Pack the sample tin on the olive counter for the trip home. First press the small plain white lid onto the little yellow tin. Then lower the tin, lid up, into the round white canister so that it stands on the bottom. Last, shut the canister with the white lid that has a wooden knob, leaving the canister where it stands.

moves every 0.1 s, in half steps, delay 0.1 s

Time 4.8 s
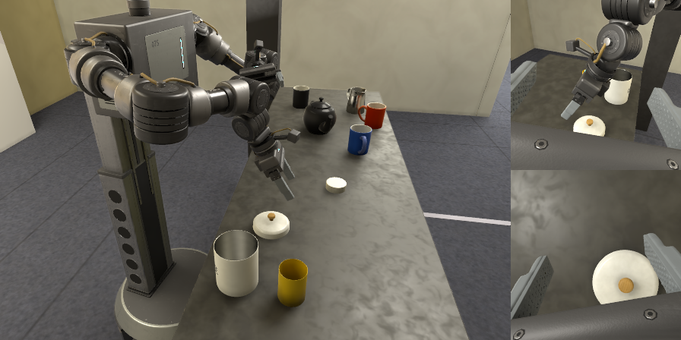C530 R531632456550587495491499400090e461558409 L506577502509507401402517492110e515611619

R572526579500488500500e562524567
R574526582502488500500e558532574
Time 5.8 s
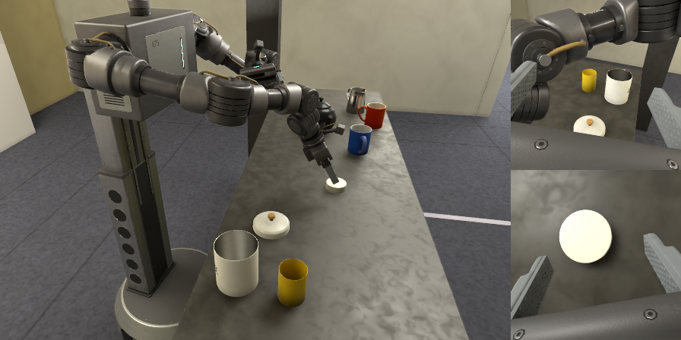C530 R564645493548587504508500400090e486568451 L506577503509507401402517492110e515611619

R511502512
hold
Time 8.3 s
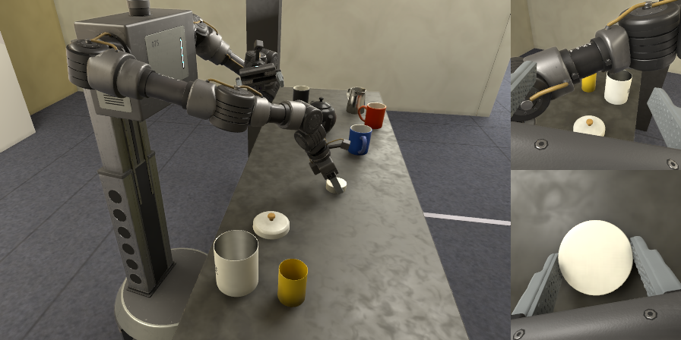C530 R569657494549587504508500400066e486576459 L506577503509507401402517492110e515611619

R487440474500510498500
R476434453499514496500
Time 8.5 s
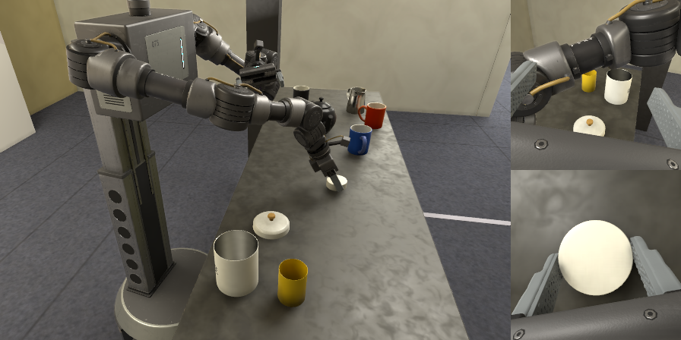C530 R568652493550587503506500400066e486572455 L506577503509507401402517492110e515611619

R465448426499516496500
R457470410499516496500
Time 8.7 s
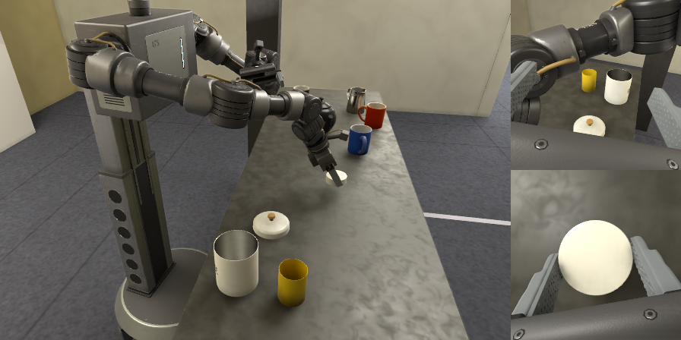C530 R564644485552586499499500400066e484569446 L506577503509507401402517492110e515611619

R451484403500516498500
R451486403499516496500
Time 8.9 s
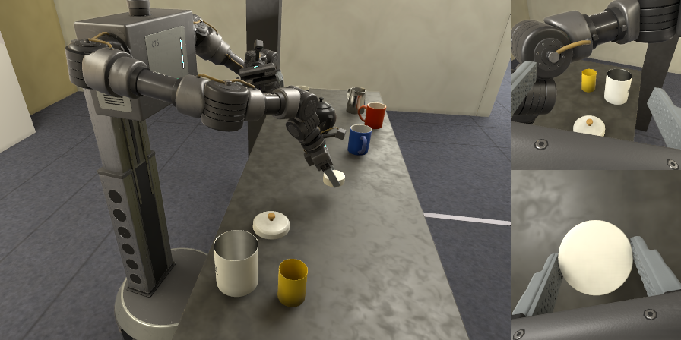C530 R559643475553585496493500400066e480568436 L506577502509507401402517492110e515611619

R451488405497516497500
R451488405497516497500
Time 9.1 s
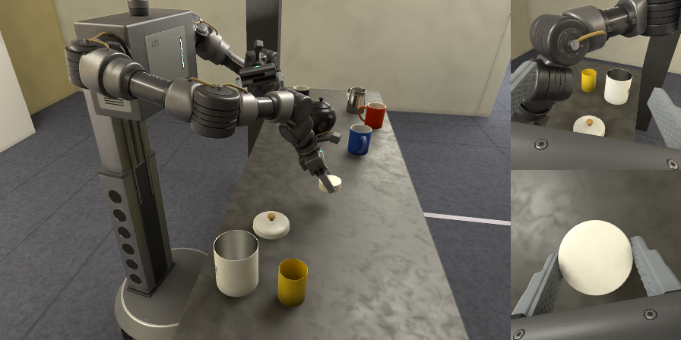C530 R554641465554584492487499401066e475568428 L506577502509507401402517492110e515611619

R451486403499516496500
R450486401499518496500
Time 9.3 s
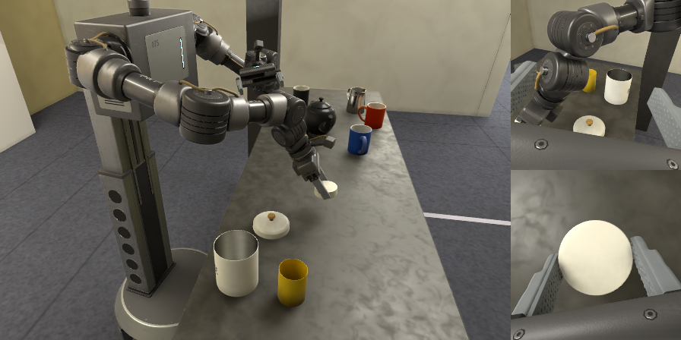C530 R550640458554583489483498401066e469567420 L506577503509507401402517492110e515611619

R451488403499518496500
R451488405499518496500e444486440
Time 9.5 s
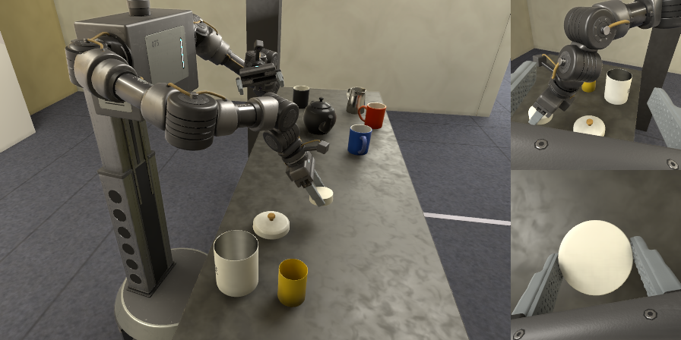C530 R544638445555582485475499403066e463566413 L506577502509507401402517492110e515611619

R451486405499520496500
R451486403499520496500
